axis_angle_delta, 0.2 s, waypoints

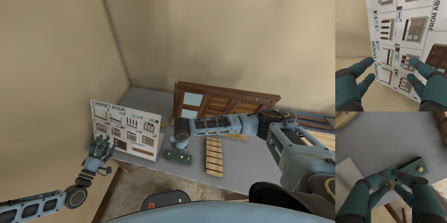R 370 -109 857, 8 -2 -100, -80 -60 -5, 0, tips 19 -6 131, 19 7 131, -19 14 131, -19 -12 131. L 412 247 936, 92 -38 0, 0 0 -100, 66, tips 18 41 131, 19 -41 131, -19 -41 131, -19 41 131. Base. Camera 129 -11 1464, 63 -10 -77, -16 -99 0

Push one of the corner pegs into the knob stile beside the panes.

right position: 5.0 -0.2 1.6; rotation: -0.19 -0.97 -0.15 16.2; thumb: 0.0 0.2 -0.1; index: 0.0 -0.3 -0.1; middle: 0.0 -0.6 -0.2; ring: 0.0 0.6 -0.2
left position: 0.0 0.0 0.0; rotation: 1.00 0.02 -0.07 0.1; gripper: 6.6; thumb: 0.0 0.0 0.0; index: 0.0 0.0 0.0; middle: 0.0 -0.1 0.0; ring: 0.0 0.0 0.0
base: 0.0 0.0 0.0
